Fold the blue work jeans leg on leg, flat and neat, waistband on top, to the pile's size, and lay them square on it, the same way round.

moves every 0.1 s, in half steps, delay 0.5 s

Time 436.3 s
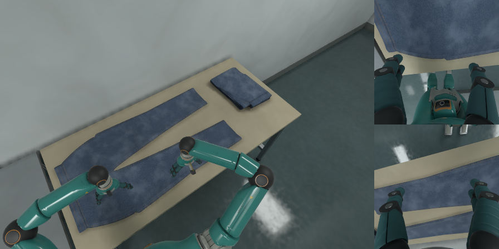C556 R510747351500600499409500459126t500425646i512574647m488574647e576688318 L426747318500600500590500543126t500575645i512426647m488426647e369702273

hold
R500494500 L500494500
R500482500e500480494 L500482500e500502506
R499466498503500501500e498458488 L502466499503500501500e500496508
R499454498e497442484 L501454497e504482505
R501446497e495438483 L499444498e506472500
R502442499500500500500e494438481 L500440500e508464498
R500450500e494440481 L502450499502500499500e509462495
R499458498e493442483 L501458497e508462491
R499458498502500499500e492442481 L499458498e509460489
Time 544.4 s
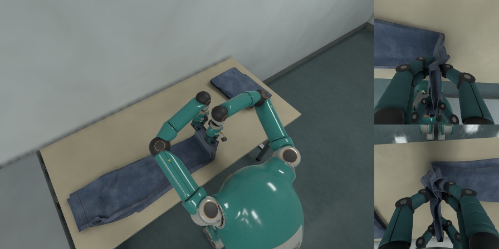C556 R543746389500600500419500441001t500489645i512508645m488507646e602709431 L526746412500600500581500559001t500508646i512490646m488490646e479704356

R533500519502502499500 L532500523 B499515507
R531498520500504500500 L532498523502502499500 B499514506
R529500518 L530498522502502499500 B499513506
R528500516500502500500 L527500521 B499512506
R526500515e532496501 L524500518500502500500 B499511505
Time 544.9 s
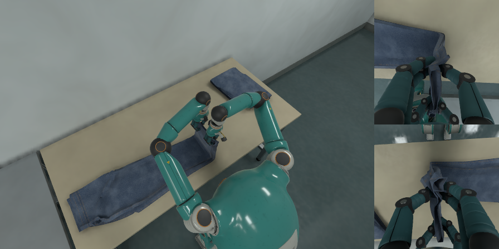C556 R542746389500600500419500441001t500489645i512508645m488507646e602710429 L526746411500600499581500559001t500508646i512490646m488490646e481704354

R523500514499502498500e530496501 L522500516 B499511504
R521498512 L519500515 B500510504
R516498510500502500500 L517498514503502501500 B500508504
R514500510 L514500512 B500506503
R513500509500502500500 L514500510 B499505502
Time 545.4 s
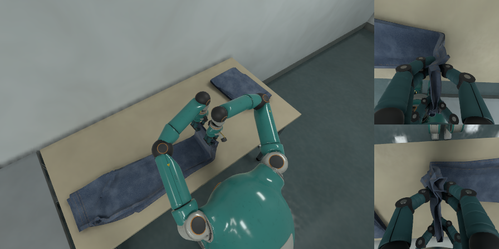C556 R542746389500600500419500441001t500489645i512508645m488507646e604711427 L526746411500600500581500559001t500508646i512490646m488490646e483704352

R510500505 L509500508500500500500 B499504502
R506500500 L503500503 B500503502
R503500501 L501500502
R501500502
hold
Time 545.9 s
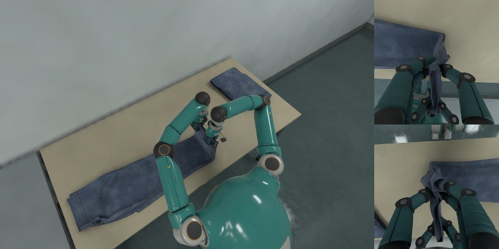C556 R542746389500600500419500441001t500489645i512508645m488507646e605711425 L526746411500600500581500559001t500508646i512490646m488490646e485704351

hold
hold
hold
hold
R497502497 L497502497
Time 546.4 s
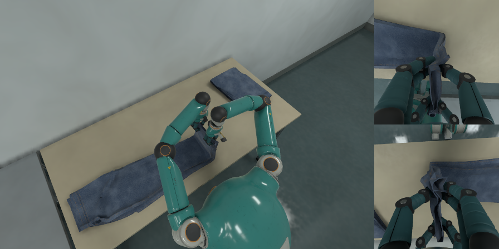C556 R542746389500600500419500441001t500489645i512508645m488507646e605711425 L526746411500600500581500559001t500508646i512490646m488490646e485704351

R492504494501500497500e488486495 L492504494501500497500
R487506491503500495500e484480495 L485506492503500495500
R482506489505500494500e471484494 L482508489505500494500
R478510484505500494500e463490495 L479510486506500494500
R476512482505500494500e462482491 L476510482506500492500
R473514479506500492500e456474486 L471514480505500490500
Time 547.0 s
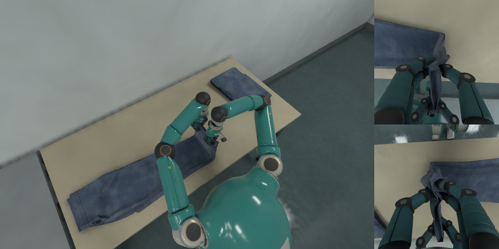C556 R542747388501600500419501441001t500489645i512508645m488507646e604710424 L525747411500600500581499559001t500508646i512490646m488490646e484705350

R468516477508500491500 L468516478507500489500
R468518477507500489500 L466518477507500489500
R468518477507500489500e442488482 L466518477507498489500
R468520477508500491500e447478477 L466520477507498489500
R468520477508500491500e446482475 L466520477507500489500
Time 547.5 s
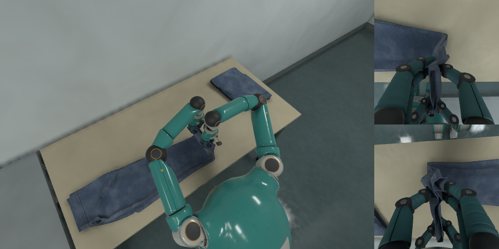C556 R537749385506600504420507441001t500489645i512508645m488507646e594705422 L520749407506600505581492558001t500508646i512490646m488490646e472708346

R468522477507500489500e444492475 L466520477507500489500
R468522477505500490500e446492473 L466522477507500489500
R468524477506500492500e448482466 L466524477507500489500
R468524477508500491500e448488466 L468524478507500489500
R468526477508500491500 L468526477507500489500
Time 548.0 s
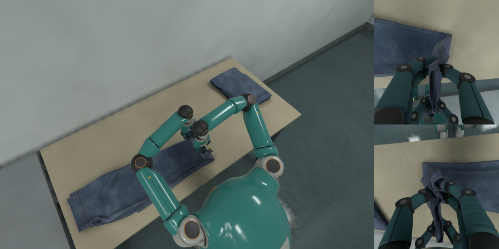C556 R528755379516598512421520442001t500489645i512508645m488506646e578702417 L511755401516598512579480558001t500508646i512490646m488490646e457713337

R468528477507500489500 L466528477507500489500
R468530477507500489500 L466528477507500489500
R467530475508500491500 L466528477507500489500
R470532476508500491500e451502457 L466530477510500491500
R470532476507500489500e453494450 L468532477510500491500
